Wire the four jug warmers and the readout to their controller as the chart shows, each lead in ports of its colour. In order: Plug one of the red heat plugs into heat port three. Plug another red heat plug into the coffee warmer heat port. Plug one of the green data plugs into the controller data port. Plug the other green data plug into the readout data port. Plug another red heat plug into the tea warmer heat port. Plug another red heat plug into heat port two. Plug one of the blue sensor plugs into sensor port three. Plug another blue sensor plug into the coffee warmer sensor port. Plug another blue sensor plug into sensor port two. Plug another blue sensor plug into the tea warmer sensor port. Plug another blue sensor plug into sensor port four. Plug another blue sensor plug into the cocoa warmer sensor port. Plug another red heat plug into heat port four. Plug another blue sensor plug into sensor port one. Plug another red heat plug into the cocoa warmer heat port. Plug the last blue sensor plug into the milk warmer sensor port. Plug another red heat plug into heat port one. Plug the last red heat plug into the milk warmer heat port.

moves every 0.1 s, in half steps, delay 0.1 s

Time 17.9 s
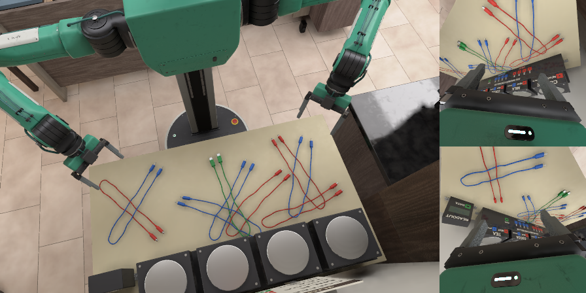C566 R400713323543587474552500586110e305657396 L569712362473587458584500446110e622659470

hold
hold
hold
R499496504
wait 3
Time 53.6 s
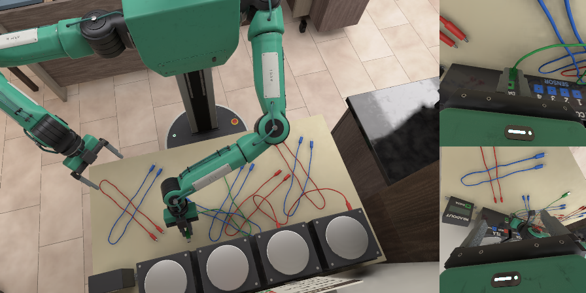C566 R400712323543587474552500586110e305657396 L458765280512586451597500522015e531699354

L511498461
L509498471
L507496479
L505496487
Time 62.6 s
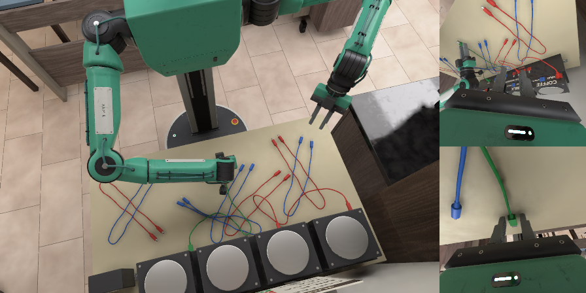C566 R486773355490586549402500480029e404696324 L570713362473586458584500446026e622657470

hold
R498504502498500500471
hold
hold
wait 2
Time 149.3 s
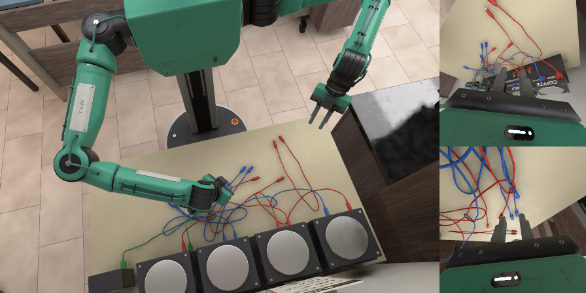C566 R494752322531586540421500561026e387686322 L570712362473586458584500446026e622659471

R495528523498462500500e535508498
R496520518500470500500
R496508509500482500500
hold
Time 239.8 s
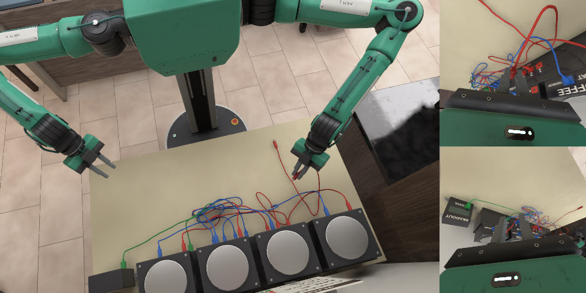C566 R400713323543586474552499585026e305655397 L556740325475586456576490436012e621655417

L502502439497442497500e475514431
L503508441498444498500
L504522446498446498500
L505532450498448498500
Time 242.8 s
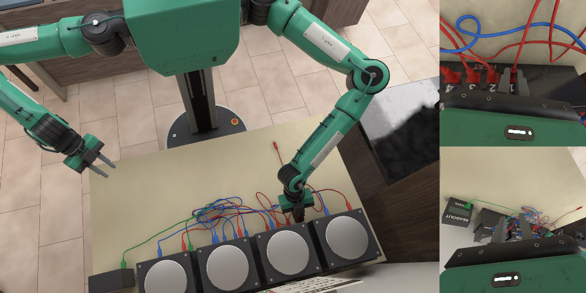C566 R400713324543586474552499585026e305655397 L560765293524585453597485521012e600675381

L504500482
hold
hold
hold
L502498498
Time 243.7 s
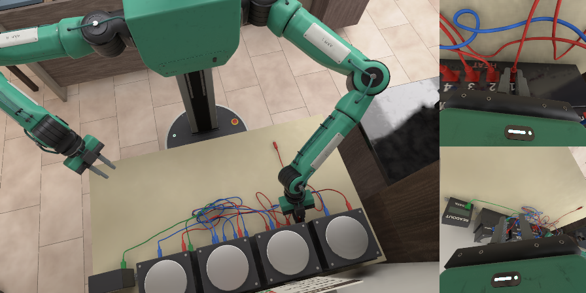C566 R400713323543587474552499585026e305656397 L560765291524585453597485521012e600675381

hold
L499498506500500500510
hold
hold
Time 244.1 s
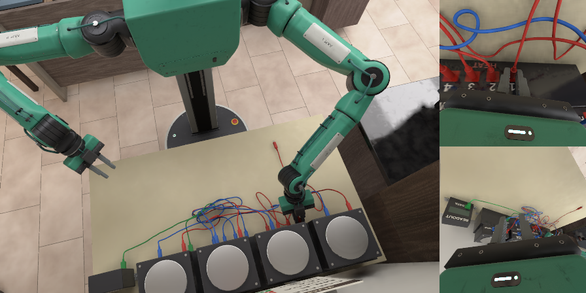C566 R400713323543587474552499585026e305655397 L560765291524585453596485521021e600675381

hold
L501494504
L495478513500502500500
L489460528500506502504
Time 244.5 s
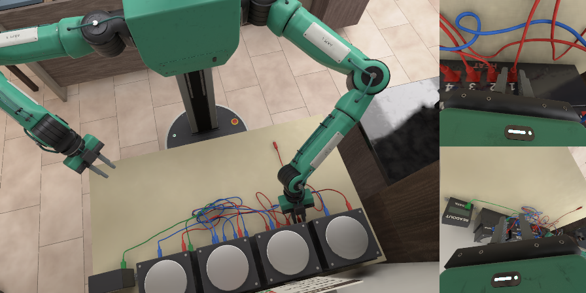C566 R400713323543586474552499585026e305655397 L560764292524585453597485521022e600675381

L488458544500524502500
L487466557502544502500e544466551
L489474559502554502500e543464555
L489476557502556502500e540468558
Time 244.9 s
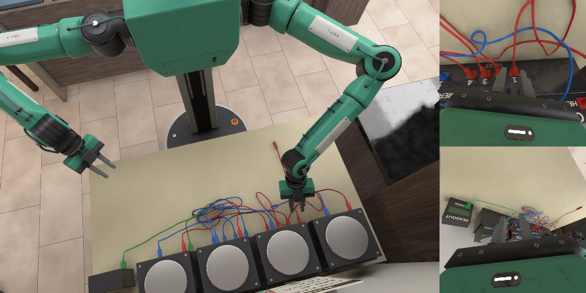C566 R400713324543586474552499585026e305656397 L557756302512585449599486499026e607669389

L489476555501558504500e536466558
L490472553501558504500e531458552
L492468552502558502500e526456547
Re501500494 L493464550502556502500e519452541
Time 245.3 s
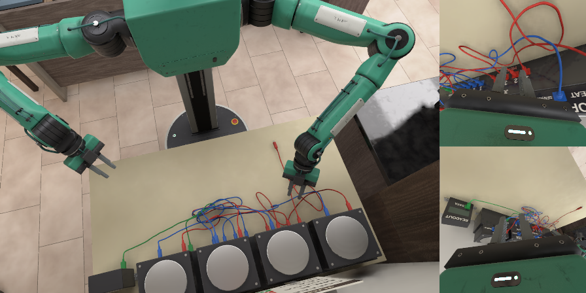C566 R400713323543587474552499585026e305656397 L554751313488586450590488458026e615661401

L493462550502556502500e517466543
L493462550502556502500e516484545
L492464552503558503500e515492542
L493464550503558503500
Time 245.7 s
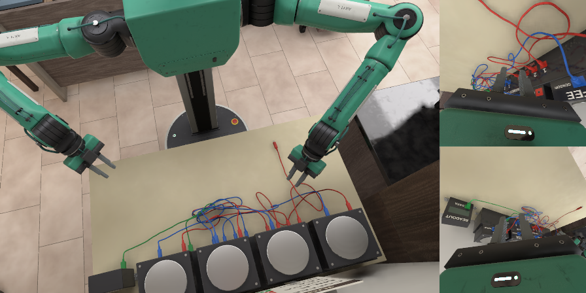C566 R400713323543586474552499585026e305656397 L553743324467586460565490425026e619655412

L493466550504558501500
L493468550504556501500
L493478550504556501500
L493486548504556501500
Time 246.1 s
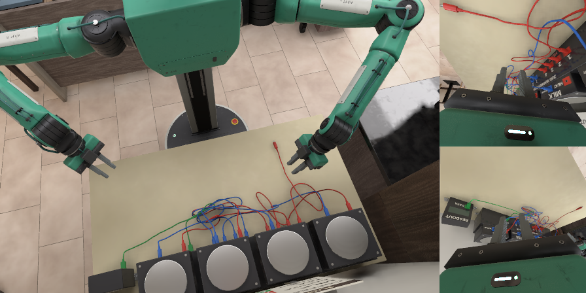C566 R400713323543587474552499585026e305656397 L551736334453586479528492404026e622654419

L494494546502554500500e497504493
L494504546502552500500e495500485
L494512546502552498500
L494516544502550498500
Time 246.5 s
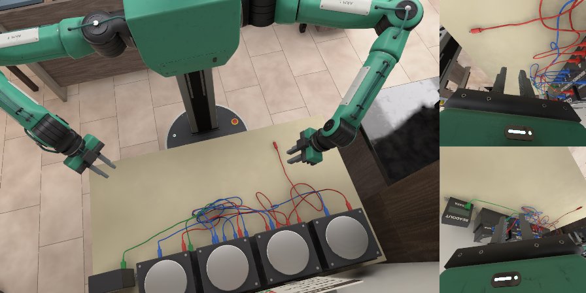C566 R400713323543586474552499585026e305656397 L550736344449586501489494401026e622655419

L495526542504550499500
L495528540502550498500
L495532542502548498500e489508467
L495532542502548498500e488504464
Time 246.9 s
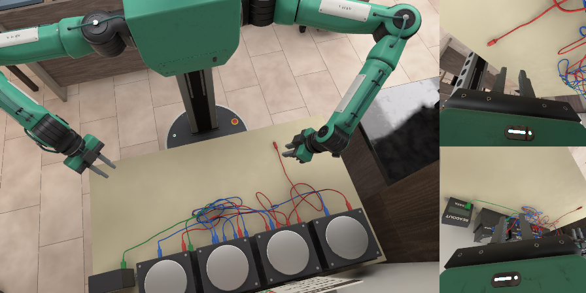C566 R400713323543587474552499585026e305656397 L549742352454586521453496412026e620658414

L495532542502548498500
L497532540500548498500
L497532540500546498500
L495532542500548498500
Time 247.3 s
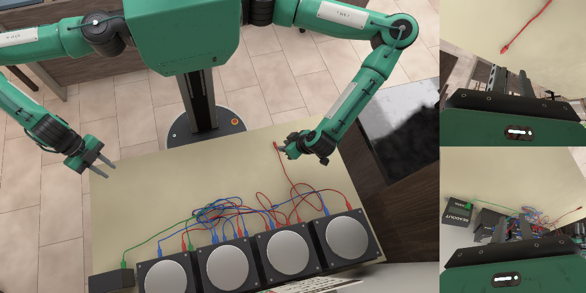C566 R400713323543587474552499585026e305656397 L548749361465586537425497434026e618659407

L495532542501548496500e482506461
L495530538501546496500
L497526532500540498500
L498520526500530498500
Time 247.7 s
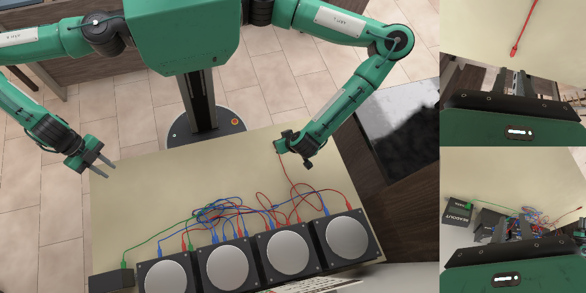C566 R400713323543587474552499585026e305656397 L546756369482587547407500464026e615661400

L500510516500516500500
L500502508500506500500
hold
hold
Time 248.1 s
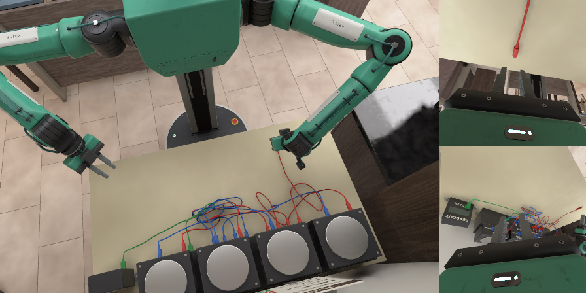C566 R400713323543586474552499585026e305656397 L546758372487586549403500475026e613663398

L500526500
L500554500
L500566502e485530478
L500562502
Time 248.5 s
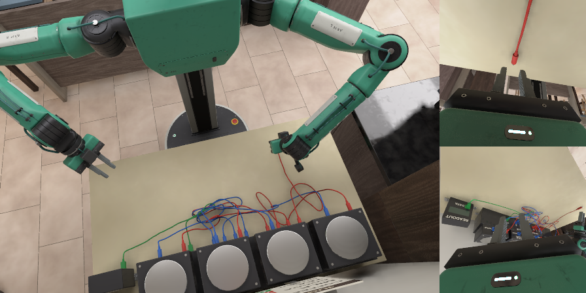C566 R400713323543587474552499585026e305656397 L546766371487586549403500475026e612666396

L500544502
L499528504
hold
L502506502
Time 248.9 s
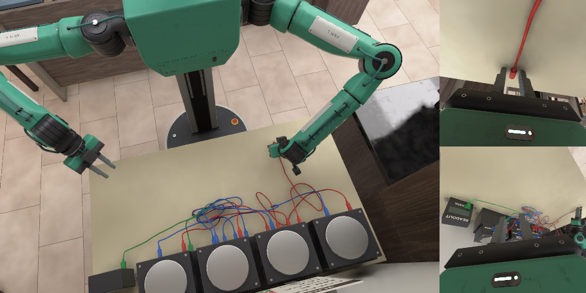C566 R400713323543586474552499585026e305655397 L546774371487586549403500475026e610671393

hold
hold
L502506502498500500474
hold
hold
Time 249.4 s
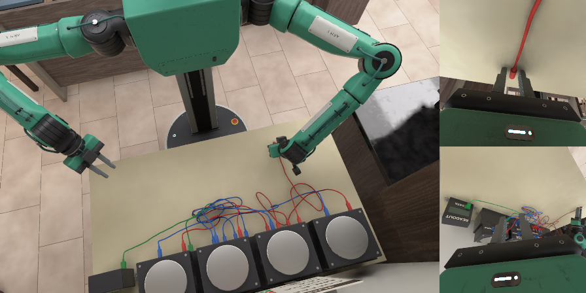C566 R400713323543586474552499585026e305655397 L546774371487587548403500475014e610671393

hold
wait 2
L503480497500496500500
L505456489500490500500
L503446480500472500500e517472522
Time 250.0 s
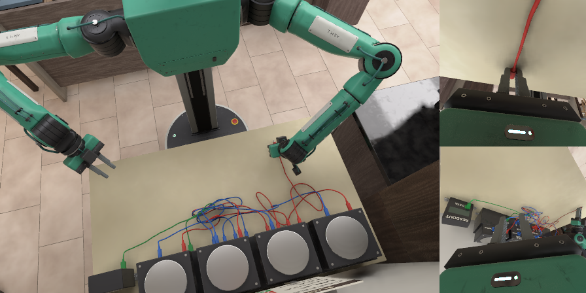C566 R400713323543587474552499585026e305656397 L546772371487587548404500474012e610670394

L499450477500452500500e521472532
L500460473500444500500
L499468469500442502500
L498474463500442502500
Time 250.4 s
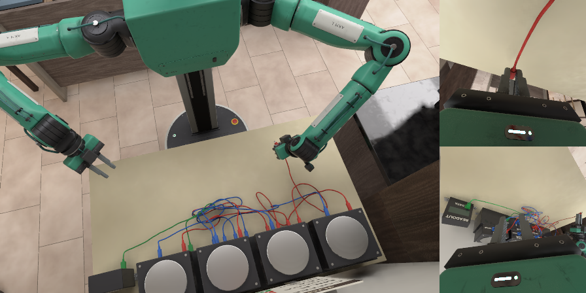C566 R400713323543586474552499585026e305656397 L546762365474587542416501446012e614665400

L499478461500442500500e513490525
L499478461500442500500e510488521
L499478459500442500500
L499478459500444502500
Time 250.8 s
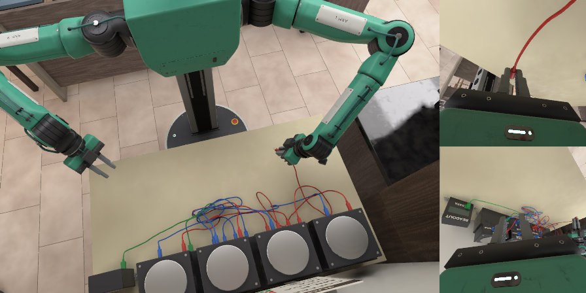C566 R400713323543587474552499585026e305656397 L546757357458587527447500415012e617663407

L499478459498442502500
L499478459498442500500
L499478461500444500500e505488513
L499478459500442500500e503484507
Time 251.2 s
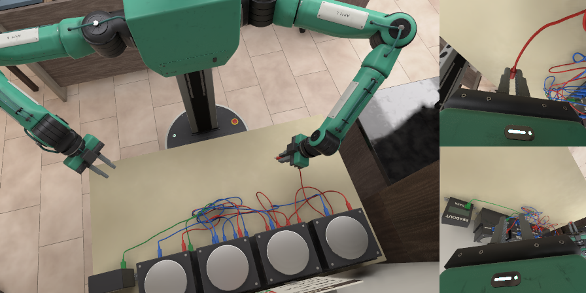C566 R400713323543586474552499585026e305656397 L546753347451587506488500401012e620662412

L501480459500442500500e503480505
L499478459500442500500
L499476461500444500500
L499478461498442500500
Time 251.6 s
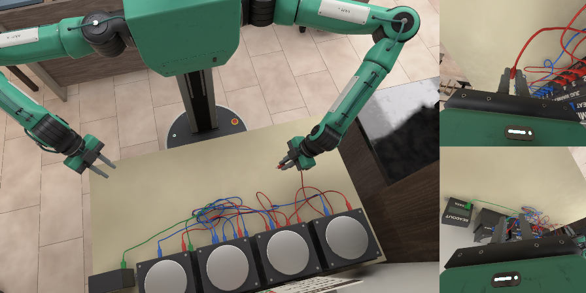C566 R400713323543587474552499585026e305656397 L546748338453587485530500405012e620658414

L499478461498442500500
L499478459500442502500
L501478459500442502500
L501478461500442500500e488492471
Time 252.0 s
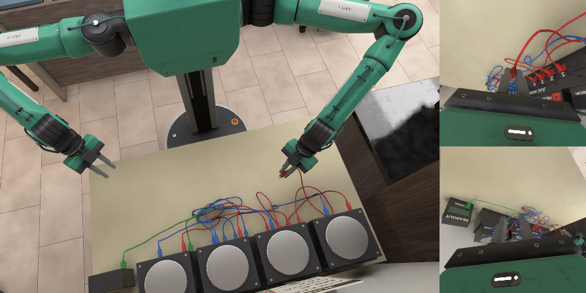C566 R400713323543587474552499585026e305656397 L546744329463587466567500426012e619655411

L499478461500440500500
L501480459500440500500
L502484457500442500500
L504490454500446502500
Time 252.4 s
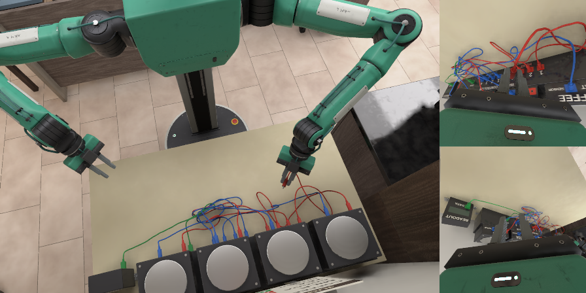C566 R400713323543587474552499585026e305656397 L546740320481587454592500462012e617655405

L507498450500448502500e473510447
L510506449500450500500e470508442
L512512447498454500500
L511516453498460500500
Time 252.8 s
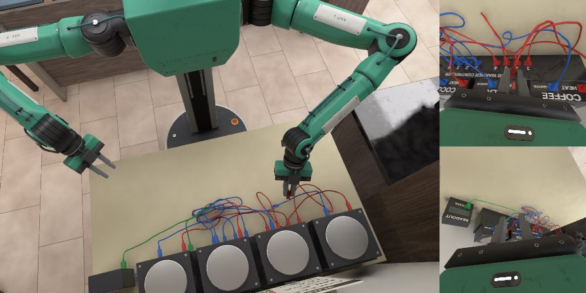C566 R400713323543587474552499585026e305656397 L547739308500587450600500500012e611657394

L509512461500468500500
L506508481500482500500
hold
hold
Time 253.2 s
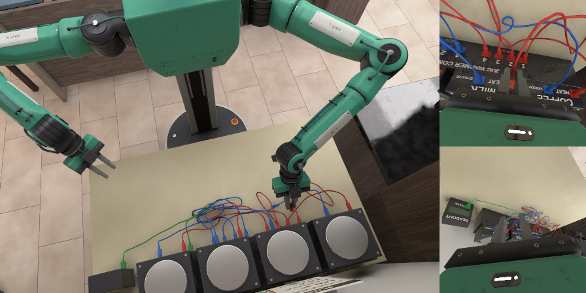C566 R400713323543587474552499585026e305656397 L549742300511587451597500523012e606661386

L502498502
L502498498
L505500479498502500500
L509500461498504500500
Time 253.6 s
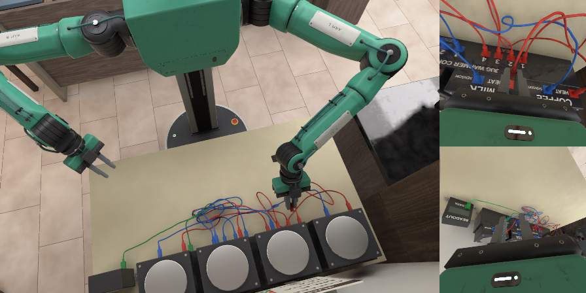C566 R400713323543586474552499585026e305656397 L549742300511586451597500523012e606661386

L508498463e483496478
L508498473
L506496481498500500500
L506498483
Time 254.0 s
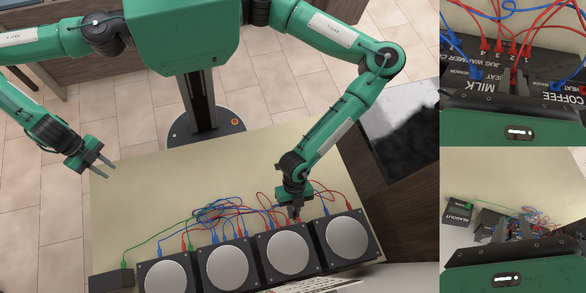C566 R400713323543587474552499585026e305656397 L551743292511586450598500521012e604661383

L504498482
L504498481
L504498482
hold
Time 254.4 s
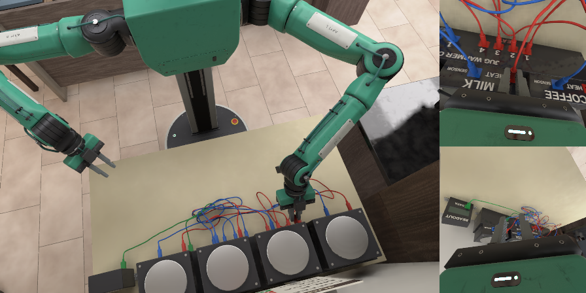C566 R400713324543586474552500585026e305656397 L551743290511587451598500522012e602661382

hold
hold
L502498498
L499498504
hold
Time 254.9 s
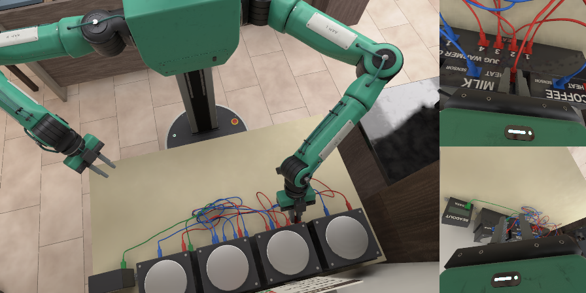C566 R400713324543586474552499585026e305656397 L551743289511586451598500522012e602661381

L499498504
hold
hold
L499498504500500500510
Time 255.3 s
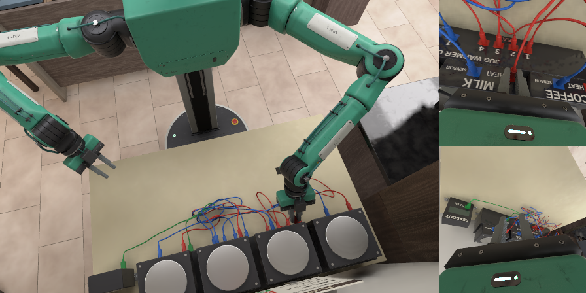C566 R400713323543587474552499585026e305656397 L551743289511586450598500522012e603661382

hold
hold
hold
L501494504
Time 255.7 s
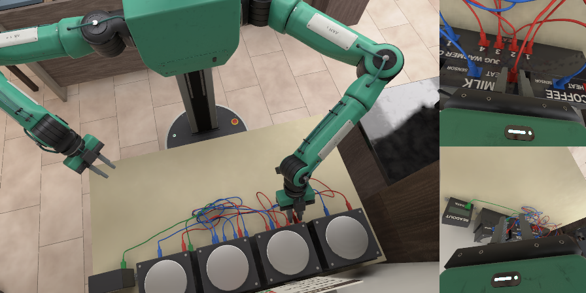C566 R400713323543586474552499585026e305656397 L551742289511586450598500522022e603661382

L498478516
L495462530500504500500
Re501502494 L492456554500512500500e523474532
L489458573500518500504e531472544
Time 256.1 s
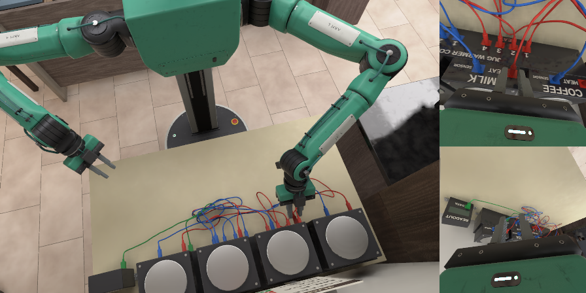C566 R400713323543586474552499585026e305656397 L550737294510586450598500519022e604659384

L494464587500524500500e541480563
L506468592500528500500e544484576
L520470591500530500500e547486591
L531470589502530500500e543486598
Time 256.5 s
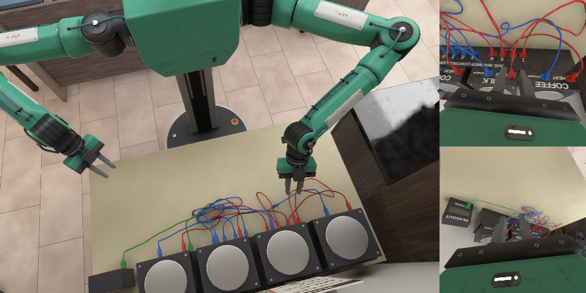C566 R400713323543586474552499585026e305656397 L550730312501586449600500501026e613654398

L535470588502530500500e542488610
L538468587500528500500
L537472589502528500500
L537470589502530500500
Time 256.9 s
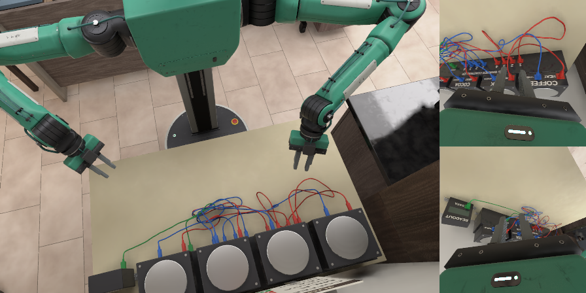C566 R400713323543586474552499585026e305656397 L557723330490586450598500480026e622652421

L537470589502530500500
L537470589500528500500
L536470586500528498500
L534470584502528498500
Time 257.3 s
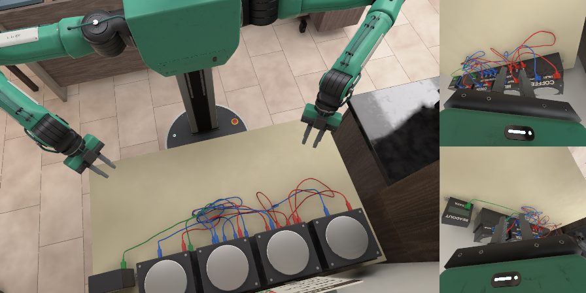C566 R400713323543586474552499585026e305656397 L565717349480586454591500459026e625655449

L528476568502524500500
L520484548500516500500
L511492525500508500500
hold
